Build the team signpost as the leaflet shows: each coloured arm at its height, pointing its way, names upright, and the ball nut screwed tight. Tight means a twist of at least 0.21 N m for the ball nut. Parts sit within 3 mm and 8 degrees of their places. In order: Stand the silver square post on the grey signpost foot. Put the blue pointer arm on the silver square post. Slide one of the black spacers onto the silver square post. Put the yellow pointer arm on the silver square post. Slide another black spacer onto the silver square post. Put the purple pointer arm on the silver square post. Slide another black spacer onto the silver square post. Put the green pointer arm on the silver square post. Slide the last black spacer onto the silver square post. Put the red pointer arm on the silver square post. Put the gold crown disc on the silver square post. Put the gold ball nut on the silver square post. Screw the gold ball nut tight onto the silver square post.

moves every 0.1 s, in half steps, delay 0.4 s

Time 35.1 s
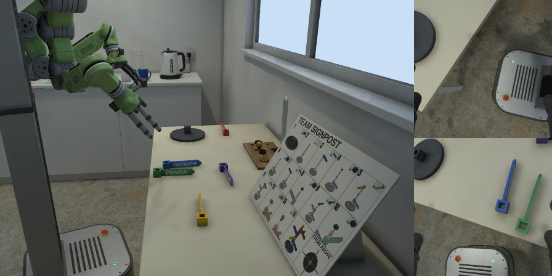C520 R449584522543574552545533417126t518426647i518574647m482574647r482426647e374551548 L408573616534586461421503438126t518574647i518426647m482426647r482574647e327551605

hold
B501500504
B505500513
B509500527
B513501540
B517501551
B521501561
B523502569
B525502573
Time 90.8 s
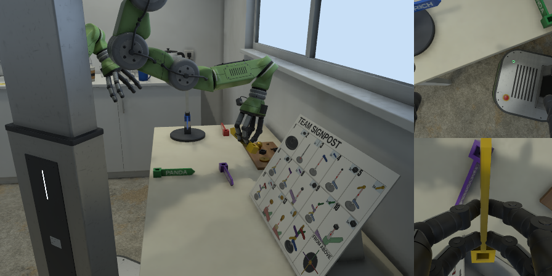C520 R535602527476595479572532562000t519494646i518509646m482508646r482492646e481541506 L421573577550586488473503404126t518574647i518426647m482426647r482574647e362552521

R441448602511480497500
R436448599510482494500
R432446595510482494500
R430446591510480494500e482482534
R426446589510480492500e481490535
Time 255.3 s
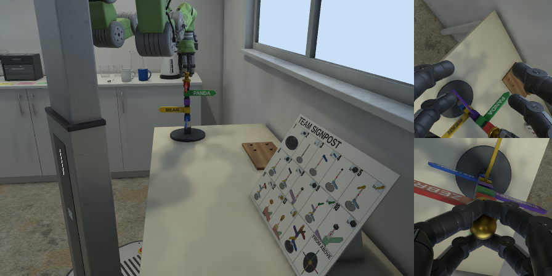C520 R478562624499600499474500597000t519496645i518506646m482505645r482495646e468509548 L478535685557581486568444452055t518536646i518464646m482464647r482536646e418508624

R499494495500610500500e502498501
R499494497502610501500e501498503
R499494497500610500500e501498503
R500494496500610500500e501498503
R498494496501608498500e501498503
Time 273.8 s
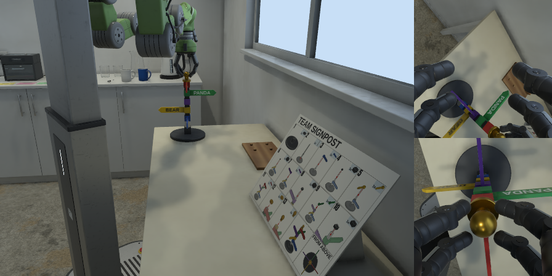C520 R478562624500600500600500499022t519481647i518519646m482519647r482481646e468504547 L478534684557581486568444452055t518536646i518464646m482464647r482536646e418508624

R496452444531476491500
R489464421531476491500
R486470410527476493500
R486474410518480492500
R490480419510484494500
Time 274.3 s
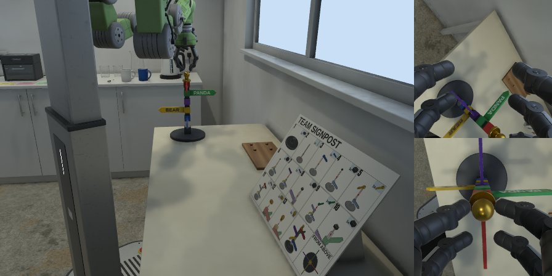C520 R478552622502599511600498506022t519481647i518519646m482519647r482481646e467506539 L478535685557581485568444453055t518536646i518464646m482464647r482536646e418508624

R493488442504490498500
R498492464501494498500
R500496481
R499500490
Re504528525
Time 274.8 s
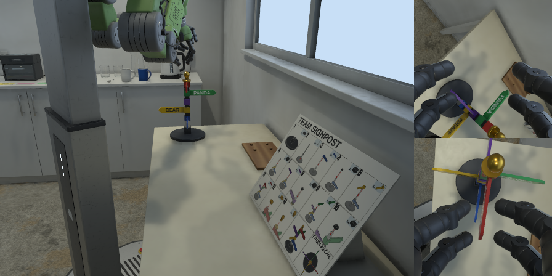C520 R475544601505594534596487524022t519481647i518519646m482519647r482481646e464524514 L478534684557581486567444452055t518536646i518464646m482464647r482536646e418508624

hold
hold
hold
R499498497
hold
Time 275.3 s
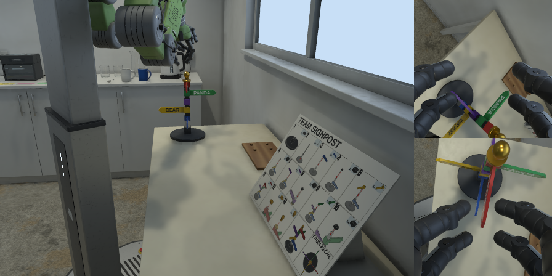C520 R474543596504594535596486526022t519481647i518519646m482519647r482481646e463525510 L478535685557581486568444452055t518536646i518464646m482464647r482536646e418508624

hold
hold
hold
hold
hold
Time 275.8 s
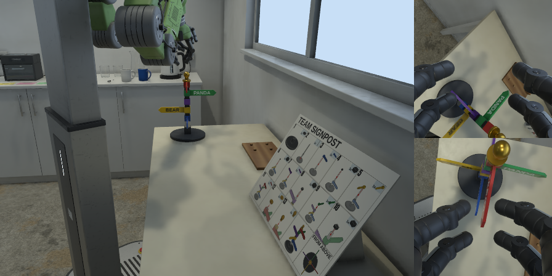C520 R474543596504594534596486526022t519481647i518519646m482519647r482481646e463525510 L478534684557581486568444452055t518536646i518464646m482464647r482536646e418508624

done
